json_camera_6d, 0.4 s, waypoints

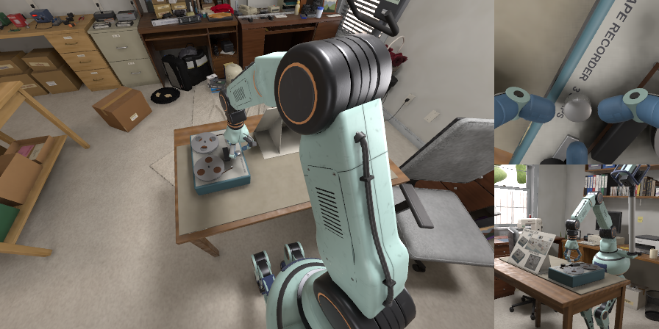R -42 -60 718, -1 57 82, -97 20 -14, 39, tips 0 -27 132, 24 13 132, -24 14 132. Base. Camera 665, 0 -57 -82
{"arm": {"position": [-0.042, -0.060, 0.718], "rotation": [0.242, 0.800, -0.549, -0.970, 0.196, -0.142], "gripper": 0.039, "thumb": [0.000, -0.027, 0.132], "index": [0.024, 0.013, 0.132], "middle": [-0.024, 0.014, 0.132]}, "base": [0.000, 0.000, 0.000]}

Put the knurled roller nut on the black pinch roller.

{"arm": {"position": [-0.042, -0.048, 0.735], "rotation": [0.242, 0.801, -0.548, -0.970, 0.196, -0.142], "gripper": 0.028, "thumb": [0.000, -0.023, 0.131], "index": [0.017, 0.009, 0.130], "middle": [-0.017, 0.010, 0.130]}, "base": [0.000, 0.000, 0.000]}
